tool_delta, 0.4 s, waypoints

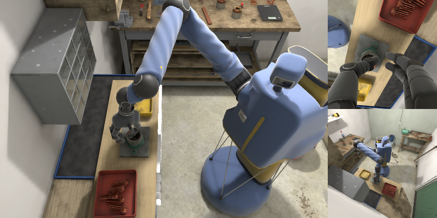R -169 970 603, -13 99 0, -94 -13 -31, 16, tips 0 -20 176, 15 19 178, -15 19 178. Camera 1143, 0 79 61, 100 0 0

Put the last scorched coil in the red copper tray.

R454481512515503508499t500500500i500500500m500500500
